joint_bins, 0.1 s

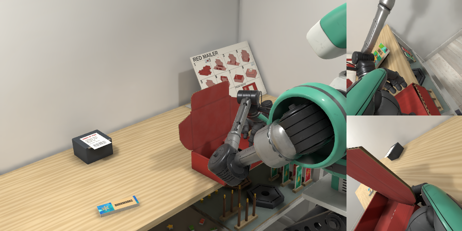R joints 45 32 -46 54 126 -67 -3, 530 -108 884, -46 86 -21, 88 41 -26, 85, tips 15 -3 124, 21 96 125, 4 97 125, -13 97 122, -28 96 106. L joints 50 6 -58 90 50 -79 -25, 425 -123 899, 9 14 -99, -7 99 13, 55, tips 15 -12 125, 21 -82 126, 4 -83 125, -12 -83 121, -27 -83 111. Torso joints 299. Base. Camera -409 977 1644, 70 -58 -42, -65 -76 -3

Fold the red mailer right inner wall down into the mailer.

128 129 128 129 128 128 129 183 128 128 128 128 128 128 128 128 128 128 128 128 128 128 128 125 129 128 127 128 133 125 125 128 129 128 128 128 128 128 129 128 128 128 128 128 126 128 128 128 128 128
